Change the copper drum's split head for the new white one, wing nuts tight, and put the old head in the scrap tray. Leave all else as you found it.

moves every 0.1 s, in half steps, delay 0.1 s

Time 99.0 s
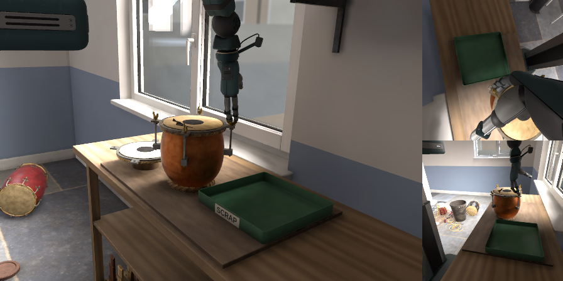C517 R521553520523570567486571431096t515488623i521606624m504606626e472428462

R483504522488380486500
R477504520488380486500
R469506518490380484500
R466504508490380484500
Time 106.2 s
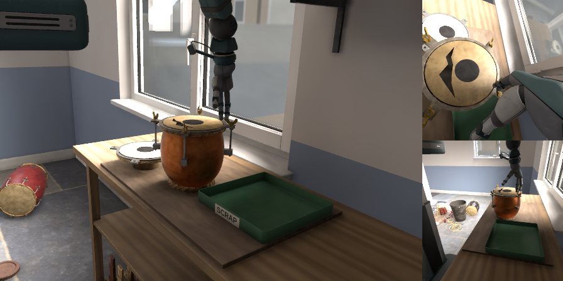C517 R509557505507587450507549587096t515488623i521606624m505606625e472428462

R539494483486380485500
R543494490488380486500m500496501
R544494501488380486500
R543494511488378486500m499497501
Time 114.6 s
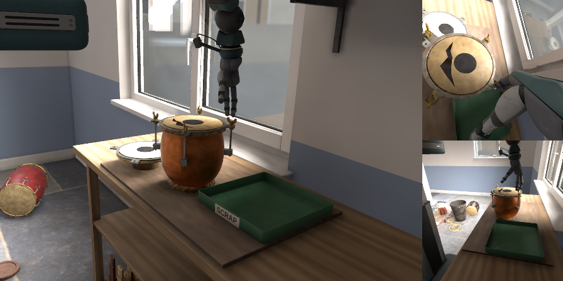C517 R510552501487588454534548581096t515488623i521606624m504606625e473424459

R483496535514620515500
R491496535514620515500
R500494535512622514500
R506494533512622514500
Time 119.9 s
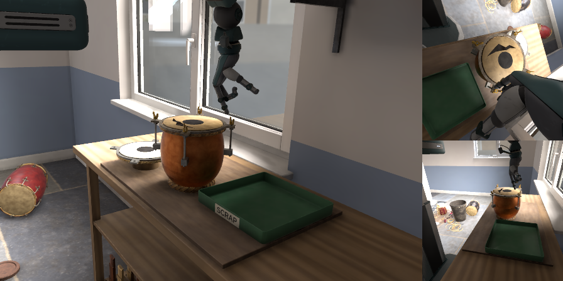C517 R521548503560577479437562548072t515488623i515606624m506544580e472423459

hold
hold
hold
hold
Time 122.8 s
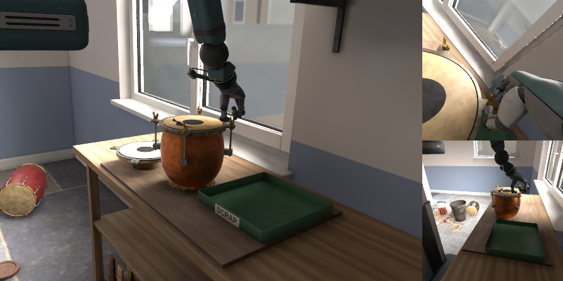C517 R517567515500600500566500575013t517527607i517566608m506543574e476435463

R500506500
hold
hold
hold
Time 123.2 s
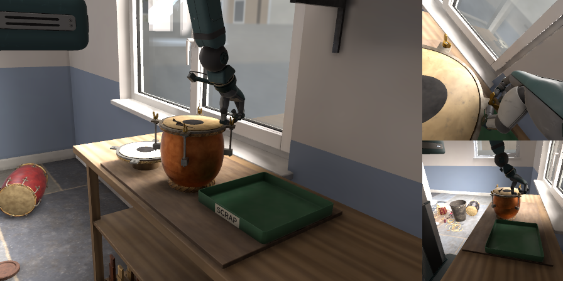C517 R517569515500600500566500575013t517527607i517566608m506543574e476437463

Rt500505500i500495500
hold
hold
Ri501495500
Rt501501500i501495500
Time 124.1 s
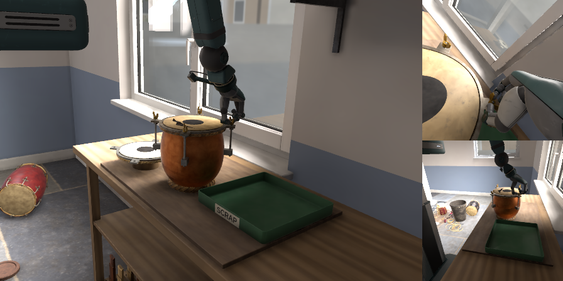C517 R517569515500600500566500575005t518531607i519559608m506543574e476437463

Rt500505497i501495497
Rm500500497
Rt500504498i501494497m500500497
Rt500503500i500496499m500500497
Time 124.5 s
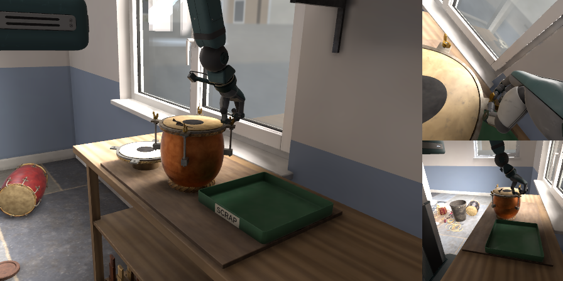C517 R517569515500600500566500575002t518534605i519558608m506543571e476437463

Rt500502500m500500497
Ri501495498m500500497
Rt500503498m500500497
Ri501494497m500500497
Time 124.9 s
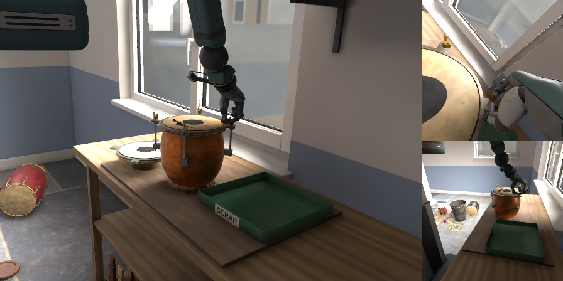C517 R517569515500600500566500575002t518534606i518558608m506544567e476437463

Rt500504498
R500498500m500501498
R501494498
R501488498
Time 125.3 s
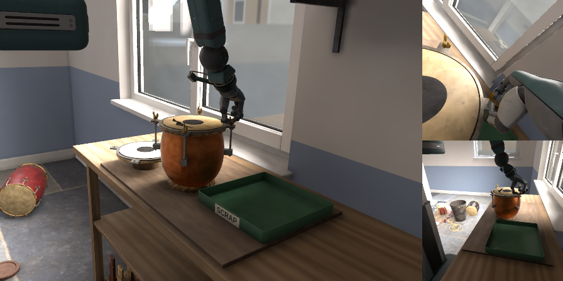C517 R517569515500600500566500575002t518534606i518558608m506544564e476437463

R499480498m500501499
R498472499
R500462500
R500466500t500502499i501495498
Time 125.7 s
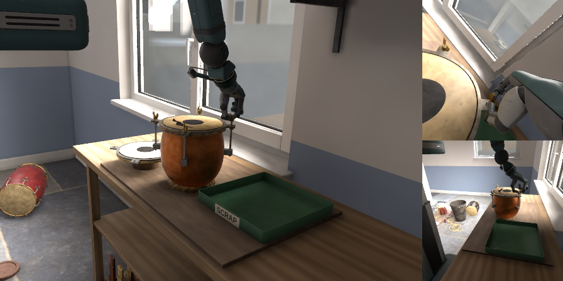C517 R517566515500600500566500575002t518534606i518558608m506545563e476433462

R500482500t500501499i501497498m500499501
Rm500499502
Rm500499503
hold
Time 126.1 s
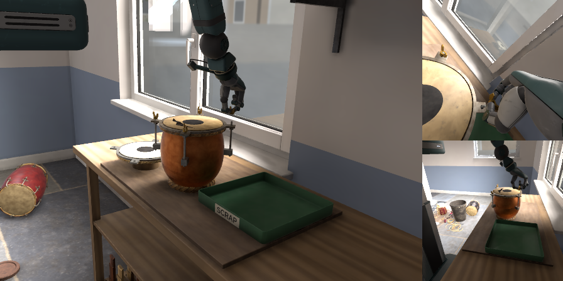C517 R517561515500600500566500575002t518534606i519558608m506544564e475430461

R505500470500504500500
R513496418500514500500
R516494379500520500500
R513492364500522500500
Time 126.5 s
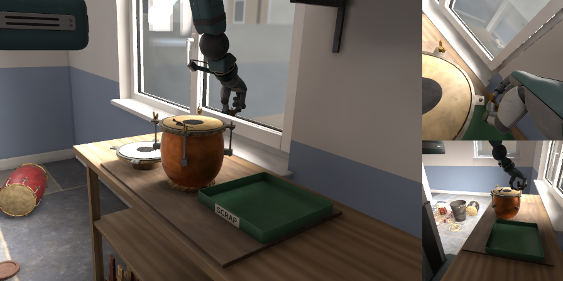C517 R518561508500600500569500572002t518534606i519558608m506544566e476428458

R504492363500522500500i500496498m500500501
R498494363500524500500t500502499m500501500
R490494363500524500500i501495498m500500499
R484494363498524499500t500503498i501495497m500501498
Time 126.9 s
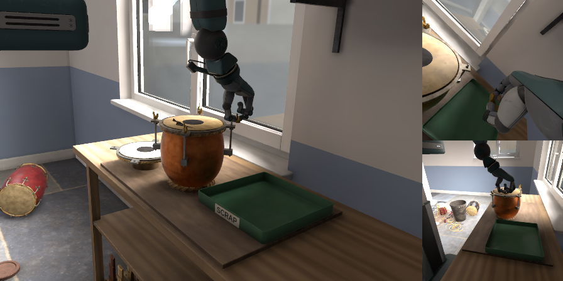C517 R519559480500600501580499560002t518534606i518558608m506544566e482421447

R475498365498524501500t500504498i501494497m500500498
R465508370498524499500m500500498
R464538386498522499500t501504498
R470578413500518500500
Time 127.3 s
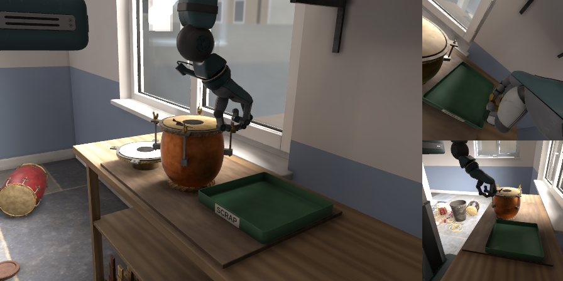C517 R513559453500600501589499545002t518534606i518558608m506545564e487418435

R481610446499512502500i501495497
R491628474t500502499i501497498
R499634491i501496498
R501634496t500503499
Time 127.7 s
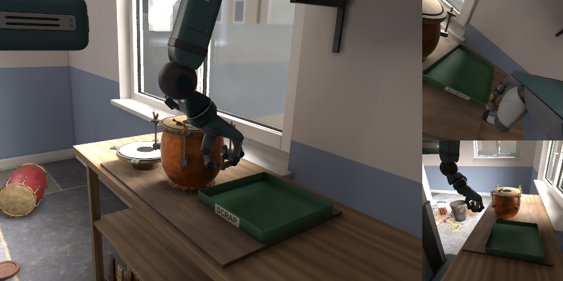C517 R508580440500600500593500536002t518534606i518558608m506545563e499441433

R501630498t500503498i501495497
R501624498t500504498i501494497
R500606500
R498578499t500505498i501493497
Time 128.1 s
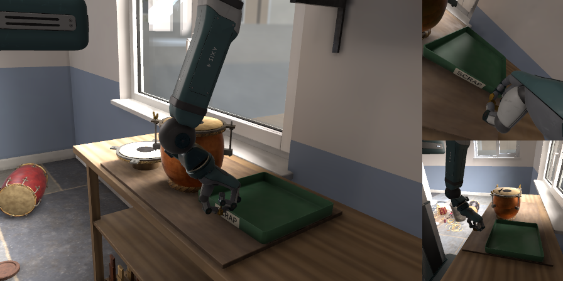C517 R508611440500600500593500537002t518534606i519558608m506545563e502474433

R500550500501500498500
R501528498
R500516500i501494497m500501499
R500506500t500503499i500496498
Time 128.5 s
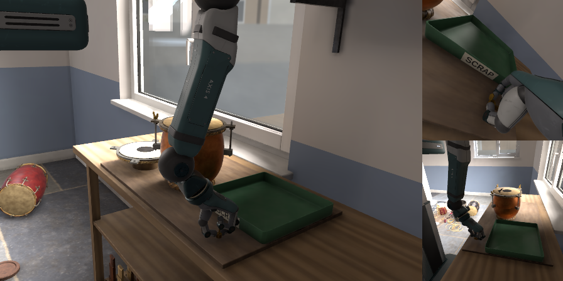C517 R508620440500600500593500537002t518534606i519557608m506545563e501481433

R500502500t500502499i500497498m500500501
Rm500499503
hold
Rm500499503
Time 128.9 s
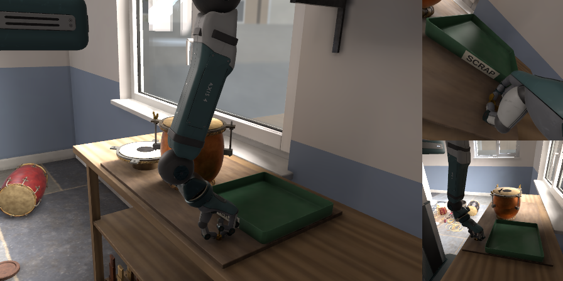C517 R508621440500600500593500537002t518534606i518557608m506545564e500482433

hold
Rt500501499i500498499m500500501
Rt500500501i500499500m500501499
Rt500498500i500502500
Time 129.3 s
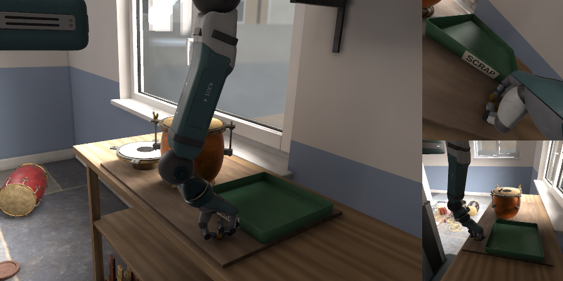C517 R508621440500600500593500537002t518534606i518558608m506544566e500482433

Rt500495500i500504500m500500499
Rt500492500i499510499m500500502
Rt500494500i499508499m500499505
Rt499498500m500500506
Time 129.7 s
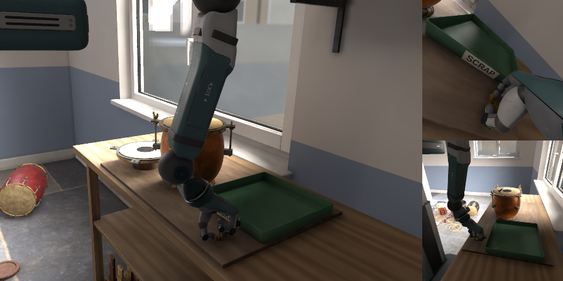C517 R508621440500600500593500537014t518526607i518566608m506544567e500482433

Ri500501500m500500505
Rm500500504
Rt500501500
hold
Rm500500501
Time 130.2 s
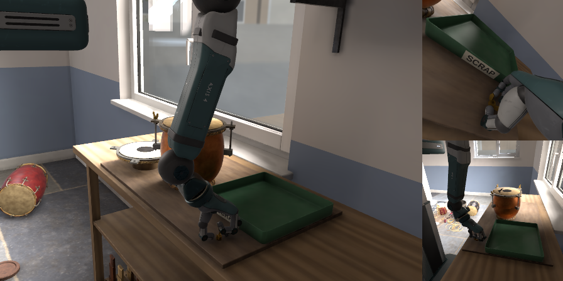C517 R508621440500600500593500537013t517527606i518567608m506544573e500482433

R500496500
R500488500
R500474500
R500456500
R500428500
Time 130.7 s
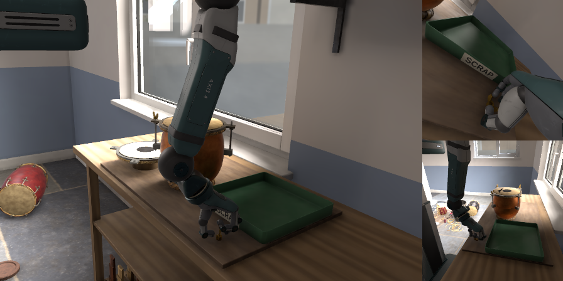C517 R508618440500600500593500537013t517527607i518567608m506544574e501480433

R500398500
R500378500
R500372500
R500372500
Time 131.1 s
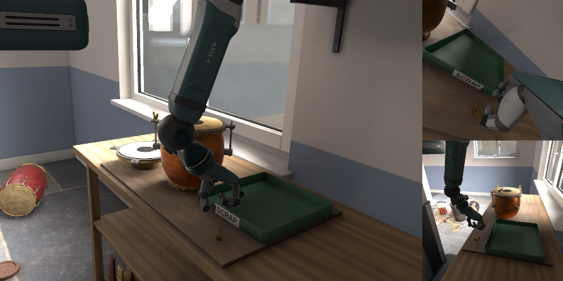C517 R508599440501600500593499537013t517527607i518567608m506544574e502461434

R501372502
R505376512499496502500
R510382530499492502500
R516406555500488500500
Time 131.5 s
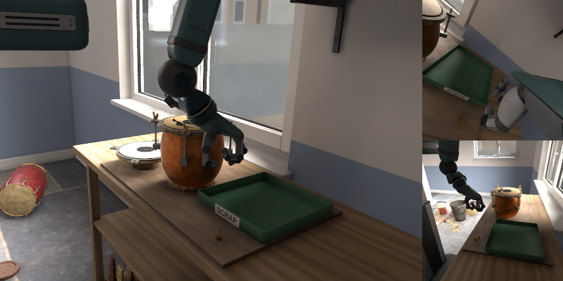C517 R509569442500600500592500538013t517527607i518567608m506544574e493426432

R524440585500482500500
R526470604500478500500
R521490615500476500500
R514498617500476500500
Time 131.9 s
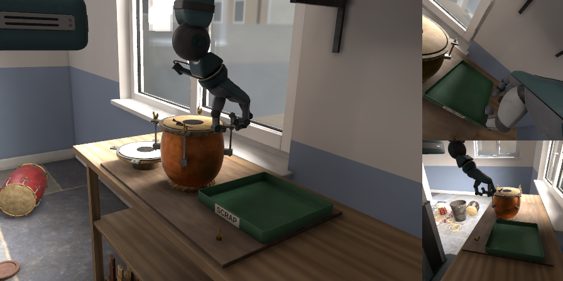C517 R513558456500600500587500548013t517527607i518567608m506544574e485417437

R505500619500478500500
R497502618502478501500
R491502619502478501500
R487502617500478500500
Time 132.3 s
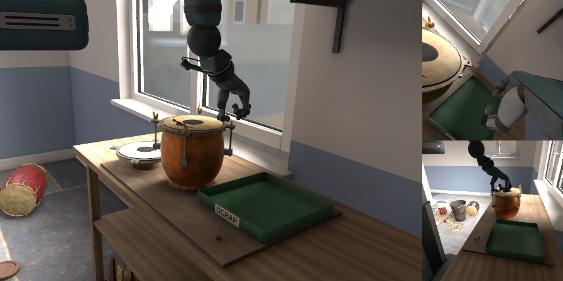C517 R515558481500600500578500563013t517527607i518567608m506544574e480419448

R481500616500478500500
R473500615502480501500
R467500613502480501500
R461502612502480501500
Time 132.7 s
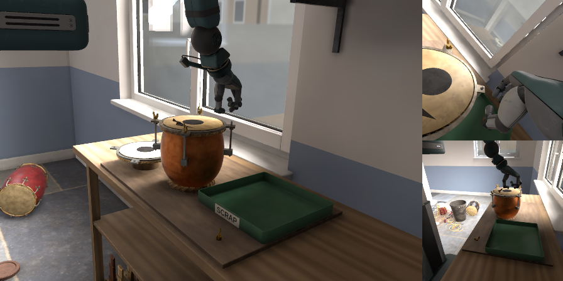C517 R512558505500600499567501574013t517527607i518567608m506544574e474423458

R458502610502480499500
R452502607502482501500
R449500606502482501500
R443500604500482500500
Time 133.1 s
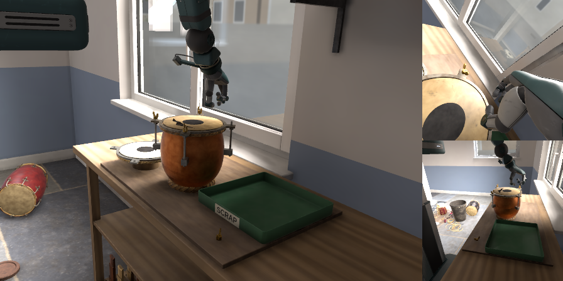C517 R504558528500600500556500583013t517527607i518567608m506544574e467429467

R440500601500480500500
R451500579502486499500
R474500538
R491500508502498501500
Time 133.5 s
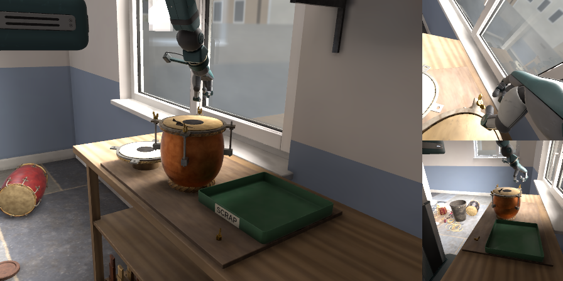C517 R493559548500600499545500589013t517527607i518567608m506544574e459435474

hold
R498500499500500500500
hold
R500510500
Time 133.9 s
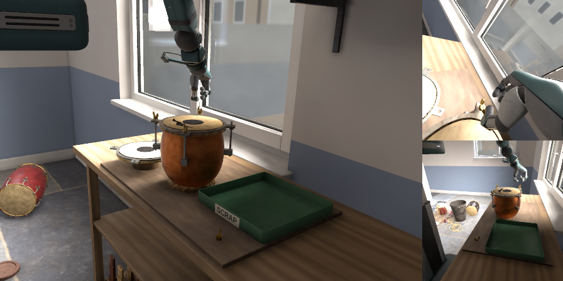C517 R492559549500600500545500590013t517527607i518567608m506544574e459435474

R502528501
R502540501
R500540500
R500530500
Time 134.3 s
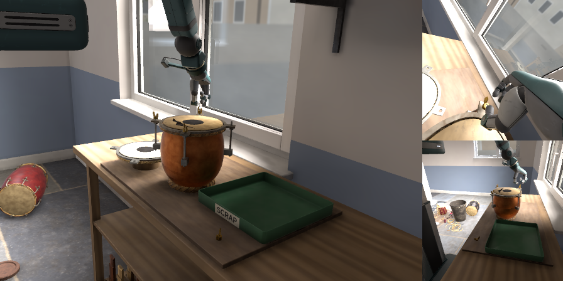C517 R492564549500600500545500590013t517527607i518567608m506544574e459439476

R501522498
R501514498
hold
R500502500
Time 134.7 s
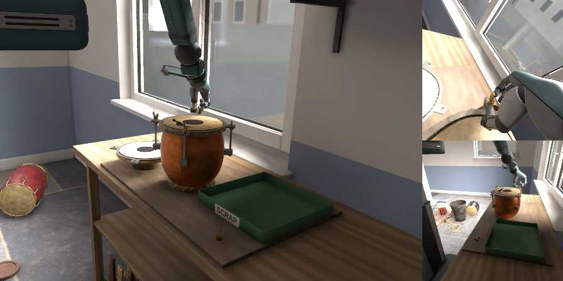C517 R492569549500600500545500589013t517527607i518567608m506544574e460444477

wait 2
R500500500
hold
Rt500505500i500495500
hold
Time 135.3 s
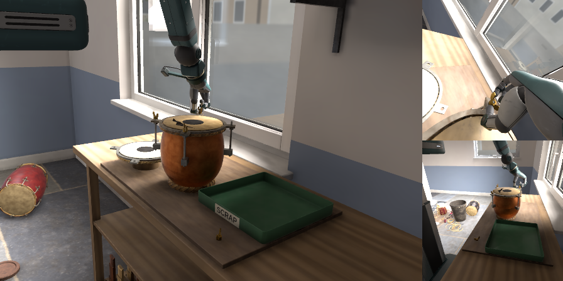C517 R492569549500600500545500589013t517527607i518567608m506544574e460444477

Ri500495500
Ri501495500
Ri501495500
Rt501497500i501495500
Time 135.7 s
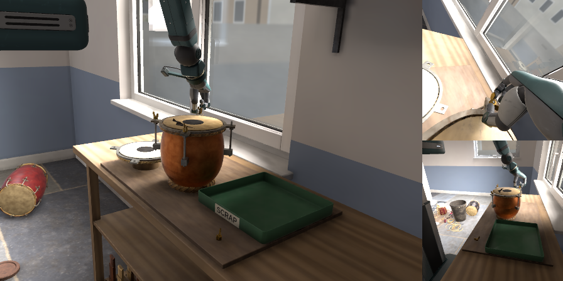C517 R492569549500600500545500590005t517532607i518561608m506544574e460444477

Rt500496500i500495500
Rt500500499i500498499
Rt500504498i500497497m500500498
Rt501507497i501496496m500500497
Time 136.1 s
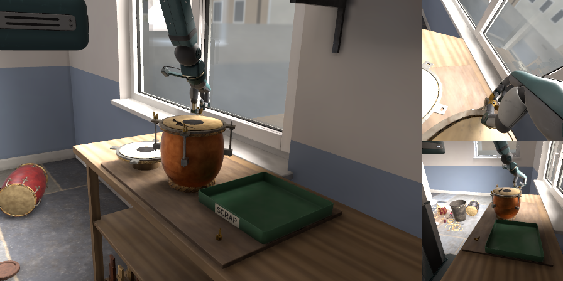C517 R492569549500600500545500590006t517530606i518558609m506544574e460444477

Rt501505498m500500497
Rt500505499i501494498m500500497
Rt500504499m500500497
Ri501494497m500500497
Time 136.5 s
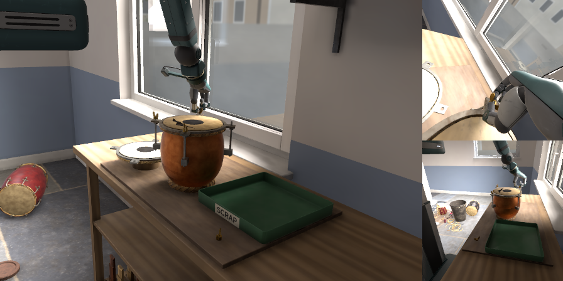C517 R492569549500600500545500590002t518534605i518558608m506544571e460444477

Rm500500497
Rm500500497
hold
Rm500500497
R501498498
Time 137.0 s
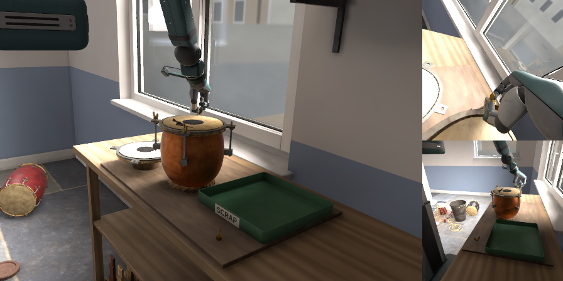C517 R492569549500600500545500590002t518534606i518558608m507544566e460444477

R501494498
R500488500m500501498
R500480500
R500470500
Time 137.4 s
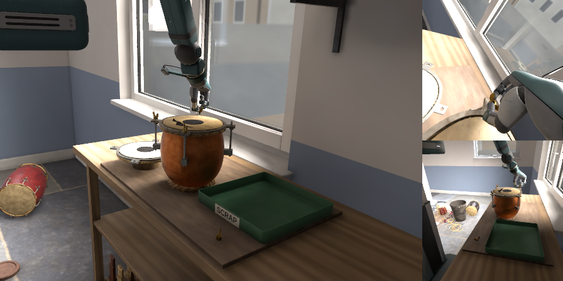C517 R492568549500600500545500590002t518534606i518558608m507544563e460443477

R498464499
R500468500
R501484498
hold
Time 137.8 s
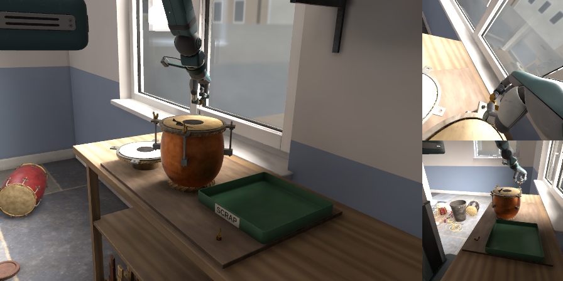C517 R492561549500600500545500589002t518534606i518558608m507545563e459438475

R500500500
hold
R512498474500504500500
R535496427500512500500
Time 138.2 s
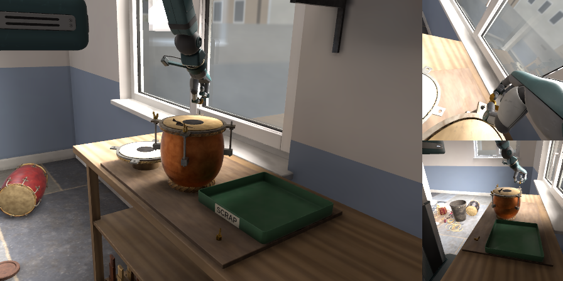C517 R493561547500600500545500589002t518534606i518558608m507545563e460437474

R549496389500518500500
R551494375500520500500
R546494372500520500500
R538496371498520499500
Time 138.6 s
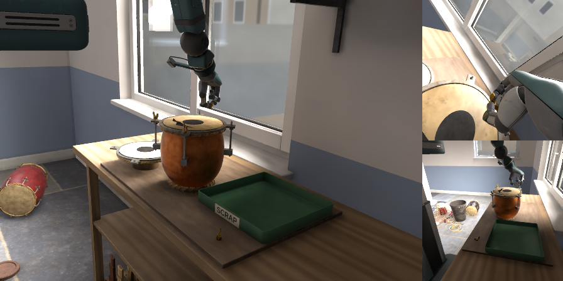C517 R501560526500600501556499583002t518534606i518558608m507545563e465430468

R532496370498520499500
R526496368500522500500
R518494365500522500500
R512494366498522501500
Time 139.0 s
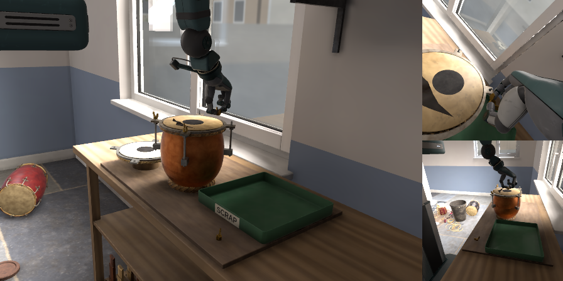C517 R507559499500600501568499573002t518534606i518558608m507545563e472423459

R504496365498522501500
R496496365500524500500
R487502366500524500500
R477514370498524501500
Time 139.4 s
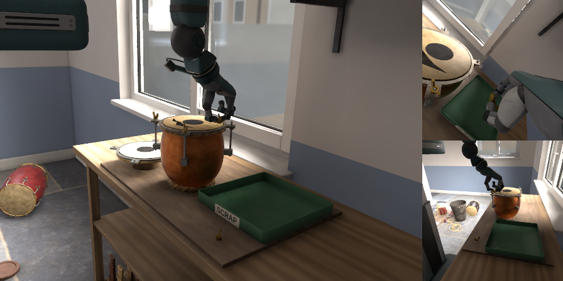C517 R505558468500600501581499559002t518534606i518558608m507545563e481418445

R475544390498520501500
R480584421498516499500
R489614453500510500500
R496628478
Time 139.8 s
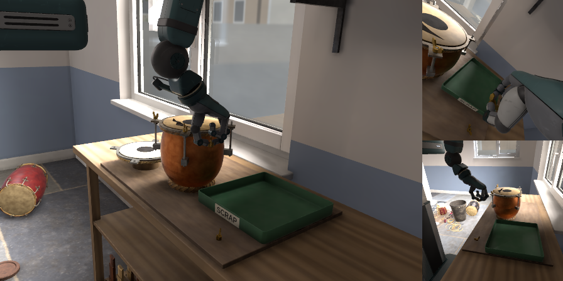C517 R501574451500600500587500549002t518534606i518558608m507545563e493435442

R500630492
R501632496
R501628498
R500620500
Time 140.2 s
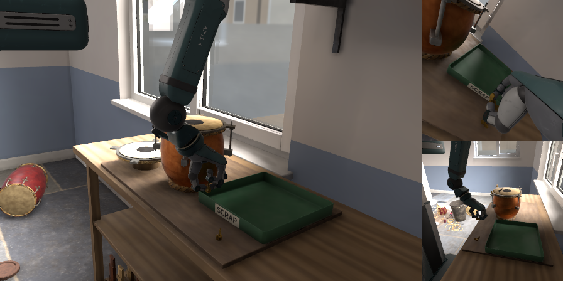C517 R501598450500600500587500548002t518534606i518558608m507545563e497457444

R500602500
R500578500
R501550498
R501528498
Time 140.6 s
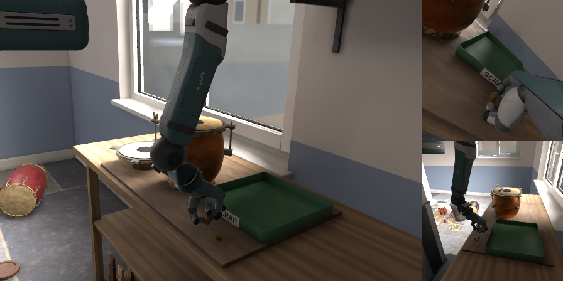C517 R501619450500600500587500549002t518534606i518558608m507545563e496481443

R500514500
R500506500
R500504500
hold
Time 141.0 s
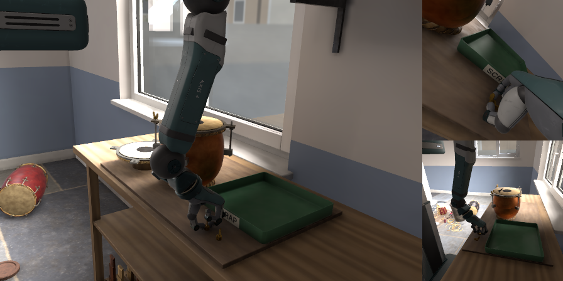C517 R501621450500600500587500549002t518534606i518558608m507545563e495483443

R500500500500500500500
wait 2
Rt500502499i501497498
Rt500501500i500499500
Rt500498500i500502500
Rt500495501i499504500
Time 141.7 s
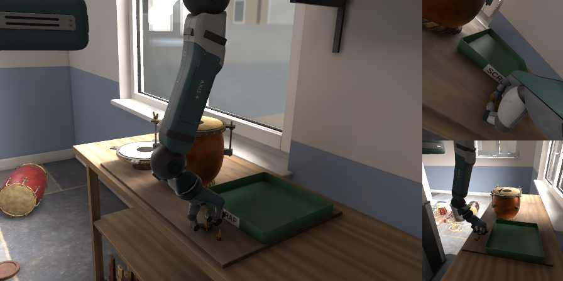C517 R501621450500600500587500549002t518534606i518558608m507545563e495483443

Rt500491501i499509499m500499503
Rt500494500m500499507
Rt500498500m500499509
Ri500501500
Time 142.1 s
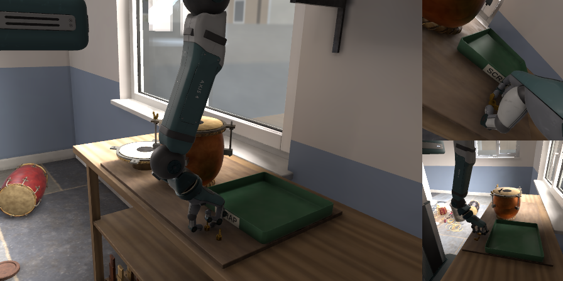C517 R501621450500600500587500549013t518526607i517566608m507544565e495483443

Rm500500505
hold
hold
hold
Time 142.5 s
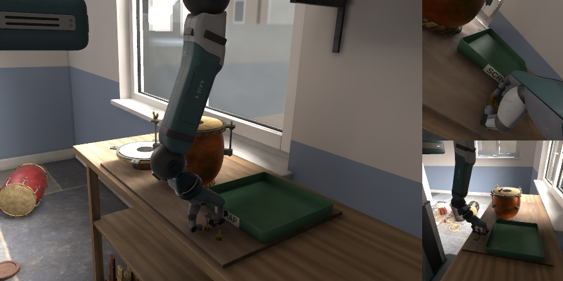C517 R501621450500600500587500549013t518527607i517567608m507544574e495483443

R500496500
R500488500
R500472500
R500456500
R500430500m500500501
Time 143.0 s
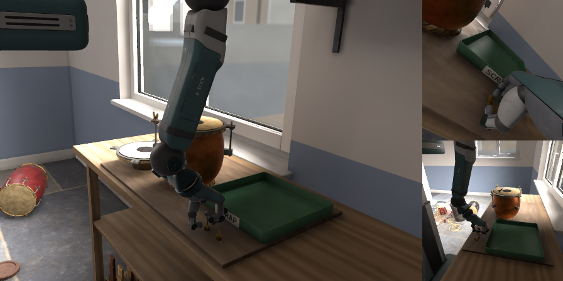C517 R501618450500600500587500549013t518527607i517567608m507544574e496480443

R500400500
R500380500
R500374500
R500374500
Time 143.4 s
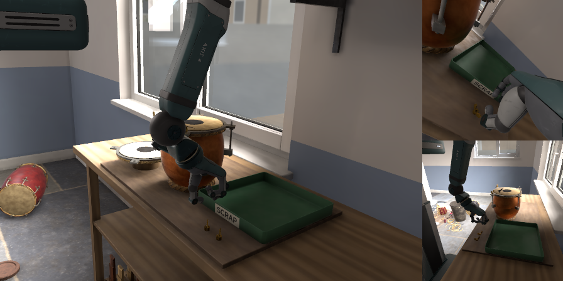C517 R501599450500600500587500549013t518527607i517567608m507543574e497461444

R500372500
R499376510500496500500
R496384528500492500500
R492406554499484502500
